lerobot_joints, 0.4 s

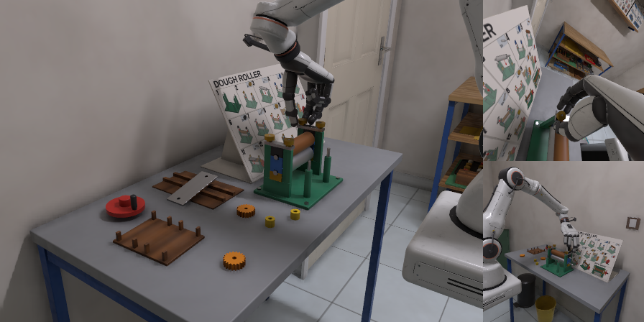R joints 0 18 98 -64 96 93, 568 -133 166, 0 0 -100, -35 -94 0, 28, tips 21 42 177, 34 91 178, 9 92 178, -14 57 93, -30 56 84. Torso joints 483. Base. Camera 51 881 496, 54 -76 -38, -81 -58 1
{"j1.pos": 0.1, "j2.pos": 18.3, "j3.pos": 98.3, "j4.pos": -63.9, "j5.pos": 95.9, "j6.pos": 92.6, "grip.pos": 21, "thumb_x.pos": 20.8, "thumb_y.pos": 41.6, "thumb_z.pos": 177.0, "index_x.pos": 33.5, "index_y.pos": 90.9, "index_z.pos": 177.7, "middle_x.pos": 8.7, "middle_y.pos": 91.6, "middle_z.pos": 178.0, "ring_x.pos": -13.9, "ring_y.pos": 57.2, "ring_z.pos": 92.6, "little_x.pos": -30.3, "little_y.pos": 55.7, "little_z.pos": 83.7, "t1.pos": 482.6, "forward.pos": 0.0, "left.pos": 0.0, "turn_left.pos": 0.0}

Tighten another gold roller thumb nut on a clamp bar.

{"j1.pos": 1.6, "j2.pos": 4.9, "j3.pos": 115.7, "j4.pos": -61.6, "j5.pos": 63.6, "j6.pos": 78.3, "grip.pos": 21, "thumb_x.pos": 20.3, "thumb_y.pos": 41.1, "thumb_z.pos": 176.6, "index_x.pos": 33.7, "index_y.pos": 91.3, "index_z.pos": 177.7, "middle_x.pos": 8.7, "middle_y.pos": 91.5, "middle_z.pos": 178.0, "ring_x.pos": -13.9, "ring_y.pos": 57.4, "ring_z.pos": 93.6, "little_x.pos": -29.9, "little_y.pos": 55.9, "little_z.pos": 83.7, "t1.pos": 482.6, "forward.pos": 0.0, "left.pos": 0.0, "turn_left.pos": 0.0}
